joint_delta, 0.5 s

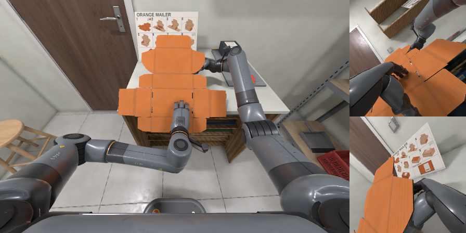R joints 53 19 3 61 79 -72 26, 741 -86 898, -21 93 -30, 98 20 -8, 96, tips 17 -14 121, 29 106 124, 6 109 124, -18 108 121. L joints 47 34 -86 121 -30 -94 96, 489 -41 793, 66 -4 -75, -75 3 -66, 96, tips 17 14 121, 29 -107 123, 6 -109 124, -18 -108 120. Torso joints 476. Base. Head 0 50. Camera 126 0 1227, 64 0 -77, 0 -100 0

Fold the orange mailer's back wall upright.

R519471501466518505488500t500500500i500502500m500501500r500500500 L499501501498503502501499t500500500i500500500m500502501r500500500 B500500500 E499500
